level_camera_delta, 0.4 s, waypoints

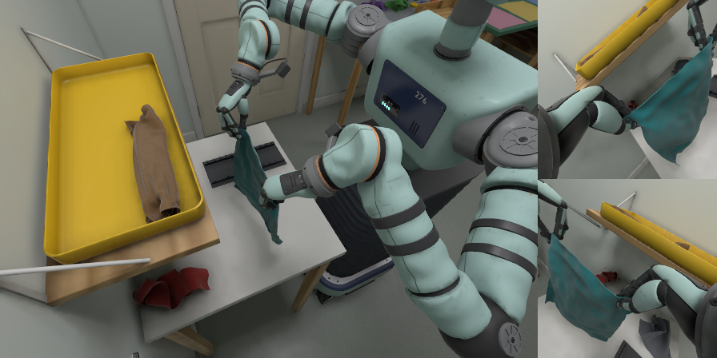R -57 431 443, 15 92 -35, -80 -9 -59, 0, tips 12 32 105, 19 39 104, 6 39 106. L 21 432 268, -13 98 18, 97 9 22, 0, tips 11 -35 104, 19 -39 105, 4 -41 106. Base. Camera 709, 2 80 59, 100 -3 0

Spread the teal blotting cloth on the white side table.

R499450502500500500501t503522491i496489495m498492496 L501450499t504481492i496512494m500509495 B501500500
